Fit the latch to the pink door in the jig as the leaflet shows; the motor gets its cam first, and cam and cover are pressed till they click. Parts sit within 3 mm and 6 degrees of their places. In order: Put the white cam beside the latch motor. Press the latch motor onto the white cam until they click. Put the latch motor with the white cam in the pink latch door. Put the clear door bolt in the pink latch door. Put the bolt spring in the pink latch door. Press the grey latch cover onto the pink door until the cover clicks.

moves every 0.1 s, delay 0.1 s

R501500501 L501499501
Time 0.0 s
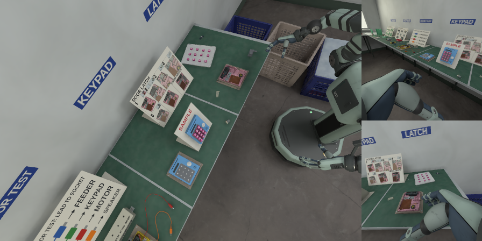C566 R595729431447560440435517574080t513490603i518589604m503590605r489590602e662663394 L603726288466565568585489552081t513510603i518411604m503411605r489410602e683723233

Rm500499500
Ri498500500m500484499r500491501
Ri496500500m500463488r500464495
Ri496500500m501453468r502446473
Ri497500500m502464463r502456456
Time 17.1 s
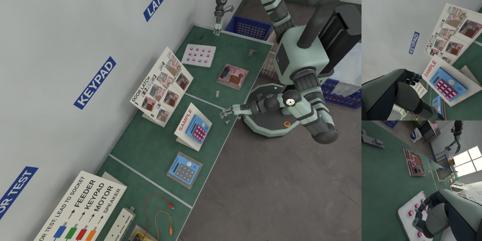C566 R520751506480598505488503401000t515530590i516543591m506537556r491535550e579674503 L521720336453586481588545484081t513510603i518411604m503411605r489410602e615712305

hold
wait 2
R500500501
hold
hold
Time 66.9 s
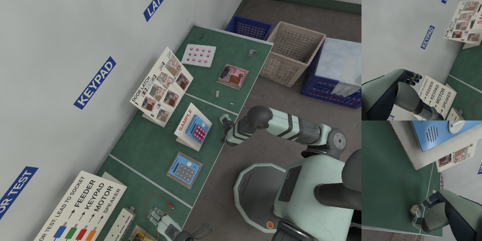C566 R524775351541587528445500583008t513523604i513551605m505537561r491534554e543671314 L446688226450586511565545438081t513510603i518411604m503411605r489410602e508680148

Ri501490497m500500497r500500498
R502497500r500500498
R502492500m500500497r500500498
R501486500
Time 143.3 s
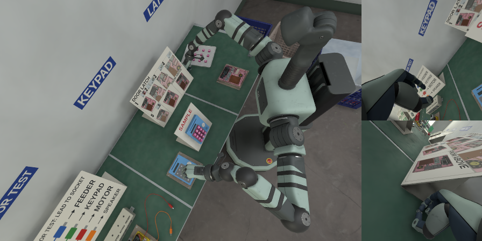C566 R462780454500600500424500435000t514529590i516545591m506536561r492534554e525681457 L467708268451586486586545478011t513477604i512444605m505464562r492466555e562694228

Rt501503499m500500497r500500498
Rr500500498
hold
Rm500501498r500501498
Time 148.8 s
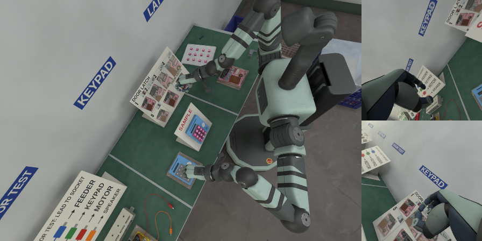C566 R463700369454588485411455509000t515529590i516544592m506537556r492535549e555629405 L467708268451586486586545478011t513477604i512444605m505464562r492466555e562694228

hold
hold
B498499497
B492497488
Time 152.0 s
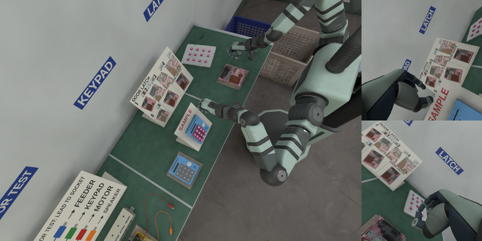C566 R536732436472596502420475554000t515529590i516544592m506537556r492535549e614638434 L488708345450586511565545439011t513477604i512444605m505464562r492466555e552694264

R514552500496501491500e471522501 L502498501
R514552499496500491500
R512552499497500490500
R510551500497501490500
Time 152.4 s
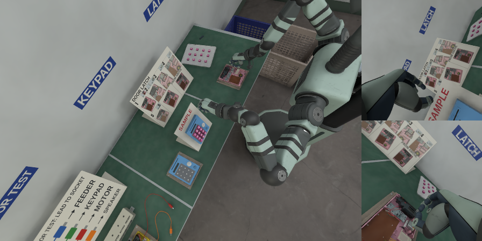C566 R542755435486599496417490556000t515529590i516544592m506537556r492535549e602648435 L488708345450586511565545439011t513477604i512444605m505464562r492466555e552694264

R507540500497500493500
R505527500498500495500
R504513500
hold
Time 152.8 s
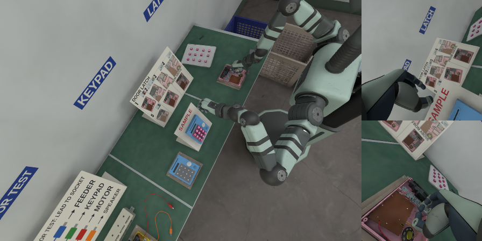C566 R545771435497600493417501556000t515529590i516544592m506537556r492535549e593659438 L488708345450586511565545439011t513477604i512444605m505464562r492466555e552694264

R502500501
R501500501499500500500
hold
R501499500
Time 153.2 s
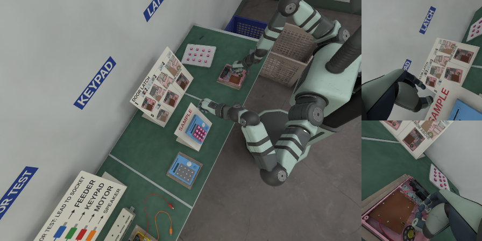C566 R545772435497600493417501556000t515529590i516544592m506537556r492535549e592660438 L488708345450586511565546439011t513477604i512444605m505464562r492466555e552694264

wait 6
R501499500
hold
hold
R501505500500500499500
R501510501499500499500
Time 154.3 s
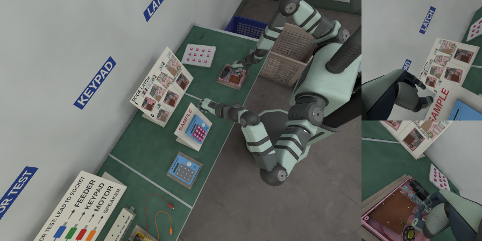C566 R545772435497600492417501556000t515529590i516544592m506537556r492535549e592660438 L488708345450586511565545439011t513477604i512444605m505464562r492466555e552694264

R501509501
R501505501
R502503501
R503501502
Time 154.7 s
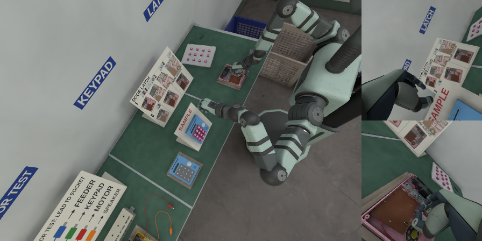C566 R545775435498600492417503556000t515529590i516544592m506537556r492535549e591663439 L488708345450586511565545439011t513477604i512444605m505464562r492466555e552694264

R502500502502500499500
R501501501503500498500
R500502499504500498500
R501502499504500498500
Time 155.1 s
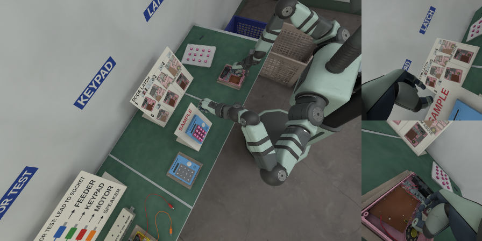C566 R546776436499600494417503556000t515529590i516544592m506537556r492535549e590663438 L488708345450586511565545439011t513477604i512444605m505464562r492466555e552694264

hold
hold
hold
Rt500501500i500498499
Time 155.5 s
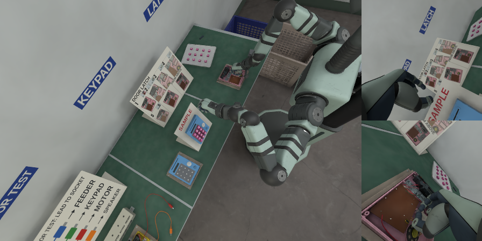C566 R546776436501600498417502556000t515529590i516544592m506537556r492535549e589664435 L488708345450586511565545439011t513477604i512444605m505464562r492466555e552694264

Rt500501500i500500501
Rt500499500i500501500
hold
Rt500498500i500502500
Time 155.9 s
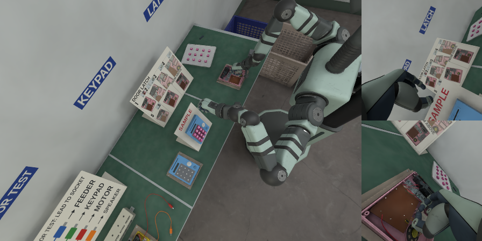C566 R546776436501600498417502556000t515529590i516544592m506537556r492535549e589664435 L488708345450586511565545439011t513477604i512444605m505464562r492466555e552694264

Ri500502500
Rt500496500i500505500
Ri499506500m500500502r500499502
Rt500498500m500499503r500499503
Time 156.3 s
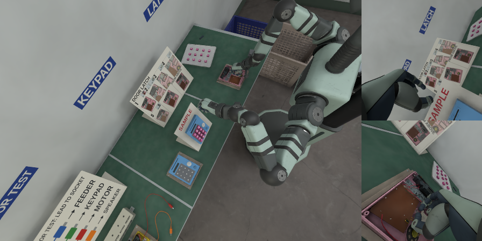C566 R546777436501600498417502556003t515527590i516547592m506537556r492535549e589664435 L488708345450586511565545439011t513477604i512444605m505464562r492466555e552694264

Rt500501500i499503500m500499504r500499504
R501496500m500500504r500500503
R502491500
R505487500r500500501
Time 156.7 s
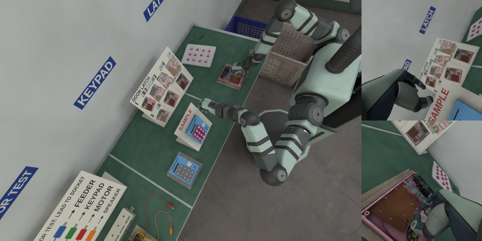C566 R546776436501600498417502556006t515525590i515552592m506537560r492534553e589663435 L488708345450586511565545439011t513477604i512444605m505464562r492466555e552694264

R510485499r500500501
R513486498m500500501r500500501
R512490498r500500501
R508495499r500500501
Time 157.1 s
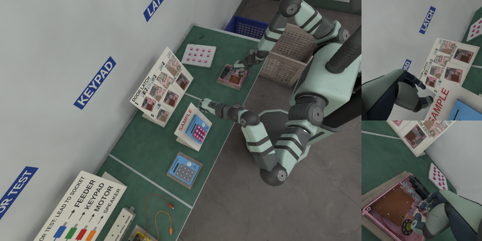C566 R549770435501600498417502556006t515526590i515552592m506537561r492534554e592658435 L488708345450586511565545439011t513477604i512444605m505464562r492466555e552694264

R503498499
R501499500
hold
hold
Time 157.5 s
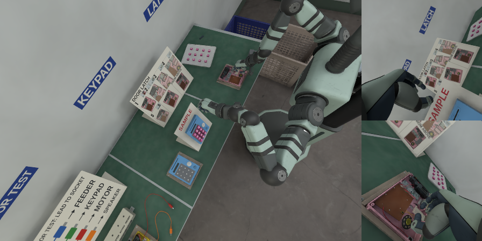C566 R550769435501600498417502556006t515526590i515552592m506537562r492534555e593656434 L488708345450586511565545439011t513477604i512444605m505464562r492466555e552694264

hold
R501488502501498500500t499496500i499504500
R500477506501494501500t499493501i499507500
R497479515503486502500t499494500
R496487525504479503500
